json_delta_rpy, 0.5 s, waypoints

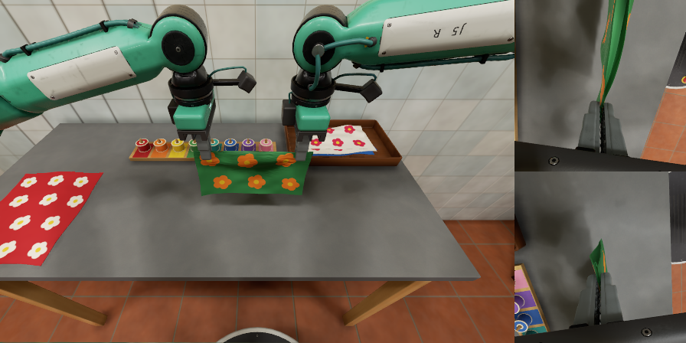R 476 -89 220, 0 -1 -100, -100 1 0, 3. L 479 108 220, 0 0 -100, -100 0 0, 3. Base. Head 0 46. Camera 136 0 516, 70 0 -72, 0 -100 0

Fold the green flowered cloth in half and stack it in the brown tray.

{"right": {"position": {"x": 0.0, "y": 0.0, "z": -0.2}, "grip": 0.00}, "left": {"position": {"x": -0.1, "y": -0.1, "z": -0.2}, "grip": 0.00}}
